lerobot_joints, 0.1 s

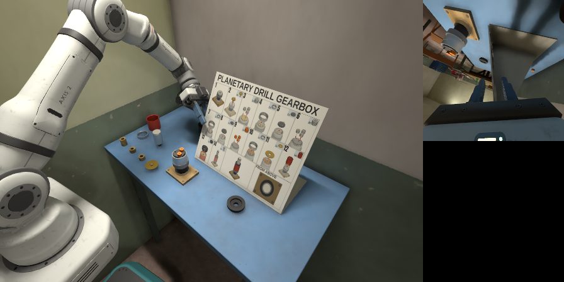R joints -4 50 84 -44 87 114, 590 -116 145, -41 -72 -56, 89 -19 -40, 36. Torso joints 518. Base. Camera 35 -482 593, 66 42 -63, 51 -86 -3
{"j1.pos": -4.1, "j2.pos": 49.6, "j3.pos": 84.1, "j4.pos": -43.8, "j5.pos": 86.8, "j6.pos": 113.8, "grip.pos": 33, "t1.pos": 518.1, "forward.pos": 0.0, "left.pos": 0.0, "turn_left.pos": 0.0}

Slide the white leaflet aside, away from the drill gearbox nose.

{"j1.pos": -4.1, "j2.pos": 49.6, "j3.pos": 84.1, "j4.pos": -43.8, "j5.pos": 86.9, "j6.pos": 113.8, "grip.pos": 0, "t1.pos": 518.1, "forward.pos": 0.1, "left.pos": 0.0, "turn_left.pos": 0.0}
